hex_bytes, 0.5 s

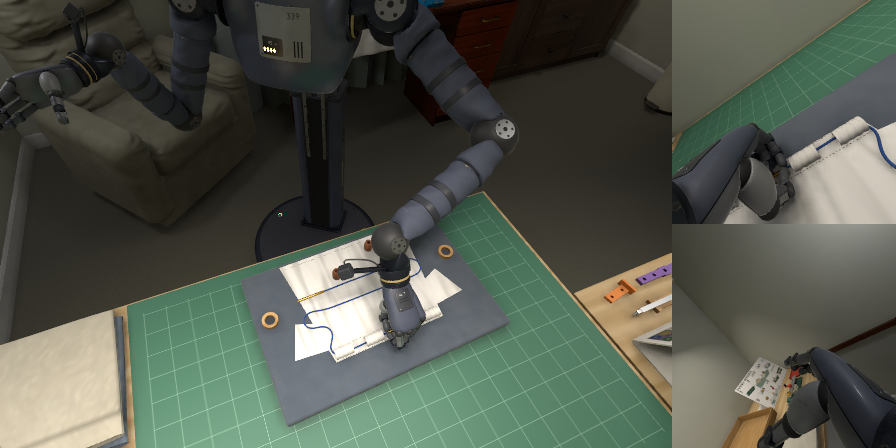R -540 416 554, 16 19 -97, -97 -12 -19, 96, tips 15 -12 123, 21 106 124, 4 106 125, -13 107 122, -28 104 102. L 114 801 320, -9 99 -4, -40 0 92, 0, tips 18 -37 106, 19 -53 107, 6 -43 74, -10 -40 65, -21 -39 59. Base. Camera 817, 0 79 61, 100 0 0

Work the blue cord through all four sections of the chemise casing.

8008008008008008000008008008008008008008008008008008008008008008007F87FD7DD800800800F8880084B8167F679C8188027FF80D80080080D800800800800800800
